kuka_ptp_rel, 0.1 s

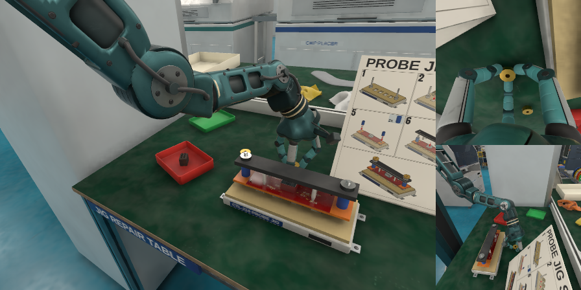R joints 21 27 56 -29 -53 -131, 530 -223 16, 0 0 -100, -52 85 0, 25, tips 0 -21 152, 17 10 151, -18 10 151. Torso joints 765. Base. Camera 9 -303 408, 73 42 -53, 46 -89 -8

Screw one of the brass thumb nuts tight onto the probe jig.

PTP_REL {A1 0.00, A2 -0.02, A3 0.05, A4 0.01, A5 -0.02, A6 -0.01}
GRIP(8.9)
